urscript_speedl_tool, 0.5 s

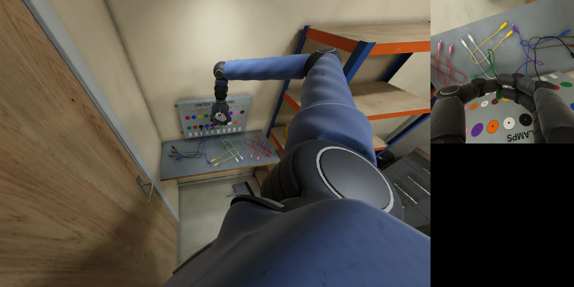R 30 640 793, -1 100 4, -99 -2 16, 0, tips 0 -17 160, 15 0 159, -15 8 162. Base. Head -44 46. Camera 913, 0 73 69, 100 0 0

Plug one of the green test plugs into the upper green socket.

speedl(in_tool([-0.049, 0.164, 0.018, 0.00, 0.03, -0.57]), a=5)
rq_move(255)
set_thumb([0.000, 0.004, -0.004])
set_index([0.000, -0.003, -0.002])
set_middle([0.000, -0.004, -0.004])
set_base([0.000, 0.000, -0.002])
set_head([0.00, 0.00])
